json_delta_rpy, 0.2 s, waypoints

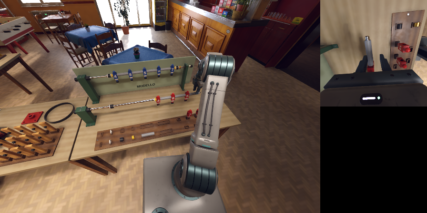R 635 -205 181, 0 1 -100, -99 -13 0, 36. Base. Camera 2 143 764, 65 -6 -76, -9 -100 0

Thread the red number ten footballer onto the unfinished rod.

{"arm": {"position": {"x": -42.4, "y": -3.3, "z": 7.9}, "rotation": {"roll": -0.7, "pitch": -0.1, "yaw": 0.0}}, "base": {"forward": 0.0, "left": 0.0, "turn_left": 0.1}}
